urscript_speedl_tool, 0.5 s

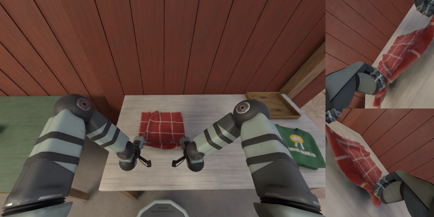R 112 670 315, -1 96 29, -8 -29 95, 0, tips 14 39 101, 18 48 105, 3 47 104, -10 44 102. L -117 666 318, 0 95 30, -13 30 -94, 0, tips 13 -37 103, 18 -48 105, 3 -47 104, -10 -43 103. Base. Head 0 48. Camera 1549, 0 75 66, 100 0 0

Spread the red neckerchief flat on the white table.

speedl(in_tool([0.005, -0.080, 0.033, 0.04, 0.00, 0.00]), a=5) # right
rq_move(255) # right
set_thumb([0.000, 0.000, 0.000]) # right
set_index([0.000, 0.000, 0.000]) # right
set_middle([0.000, 0.000, 0.000]) # right
set_ring([0.000, 0.000, 0.000]) # right
speedl(in_tool([0.012, 0.080, 0.035, -0.04, 0.01, 0.00]), a=5) # left
rq_move(255) # left
set_thumb([0.000, 0.000, 0.000]) # left
set_index([0.000, 0.000, 0.000]) # left
set_middle([0.000, 0.000, 0.000]) # left
set_ring([0.000, 0.000, 0.000]) # left
set_base([0.000, 0.000, 0.000])
set_head([0.00, 0.00])
